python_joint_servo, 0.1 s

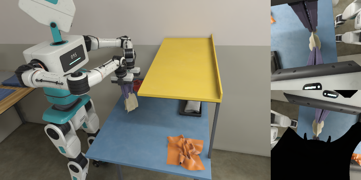R joints 90 5 -94 91 91 -77 -11, 401 89 179, -1 16 -99, 99 11 1, 3. L joints 70 54 -75 120 83 -86 -20, 392 177 158, 2 -16 -99, -99 -10 0, 2. Torso joints 409. Base. Camera 887 -815 841, -36 77 -52, 92 37 -9
right.servo_j([1.577, 0.090, -1.635, 1.586, 1.596, -1.350, -0.187])
right.gripper.move(0.003)
left.servo_j([1.227, 0.936, -1.306, 2.092, 1.443, -1.502, -0.346])
left.gripper.move(0.002)
torso.move(0.409)
base.move(0.000, 0.000, 0.000)

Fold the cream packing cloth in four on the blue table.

right.servo_j([1.555, 0.139, -1.656, 1.624, 1.572, -1.337, -0.197])
right.gripper.move(0.000)
left.servo_j([1.188, 0.885, -1.329, 2.068, 1.390, -1.460, -0.322])
left.gripper.move(0.000)
